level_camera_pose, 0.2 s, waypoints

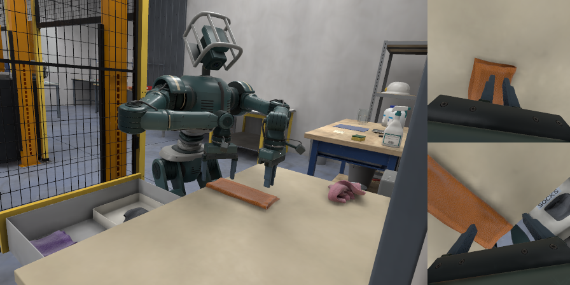R 45 350 926, 0 100 0, -95 0 -31, 99. L 215 331 853, 0 100 0, -60 0 -80, 18. Base. Camera 568, 2 24 97, 100 -8 0
R511588481500600500405500469099 L554583463500600500440500420018 B500500500

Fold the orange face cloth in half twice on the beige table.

R514588481500600500401500483099 L558581467500600500440500420018
